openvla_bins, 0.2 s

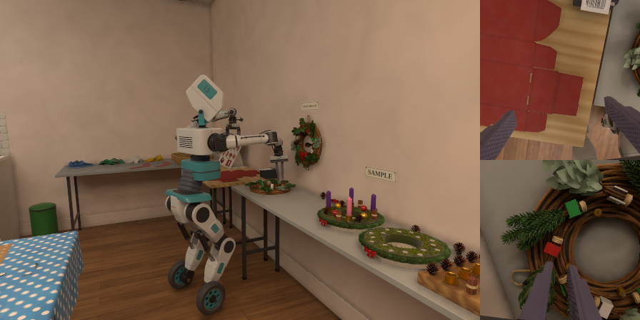R 300 130 2232, 9 99 12, -99 8 8, 21. L -56 -132 2467, 2 99 14, 64 10 -76, 128. Base. Camera 535, -2 -99 -14

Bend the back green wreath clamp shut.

113 127 149 116 66 103 48 128 128 128 128 128 128 255 128 128 128
